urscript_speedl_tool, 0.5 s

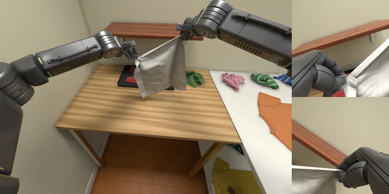R 152 193 545, -13 87 48, 10 -47 88, 0, tips 14 47 100, 17 51 107, 4 41 102, -11 41 102, -24 43 92. L -48 289 567, 45 85 28, 5 29 -96, 0, tips 14 -41 101, 17 -48 105, 4 -46 105, -10 -43 102, -24 -44 92. Base. Head 6 45. Camera 1452, 0 70 71, 100 0 0

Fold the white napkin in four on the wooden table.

speedl(in_tool([0.035, 0.041, -0.037, -0.07, -0.08, -0.01]), a=5) # right
rq_move(255) # right
set_thumb([0.000, 0.000, 0.000]) # right
set_index([0.000, 0.000, 0.000]) # right
set_middle([0.000, 0.000, 0.000]) # right
set_ring([0.000, 0.000, 0.000]) # right
set_little([0.000, 0.000, 0.000]) # right
speedl(in_tool([-0.001, 0.004, 0.053, -0.02, 0.49, -0.30]), a=5) # left
rq_move(255) # left
set_thumb([0.000, 0.000, 0.000]) # left
set_index([0.000, 0.000, 0.000]) # left
set_middle([0.000, 0.000, 0.000]) # left
set_ring([0.000, 0.000, 0.000]) # left
set_little([0.000, 0.000, 0.000]) # left
set_base([0.000, 0.000, 0.000])
set_head([0.00, 0.00])
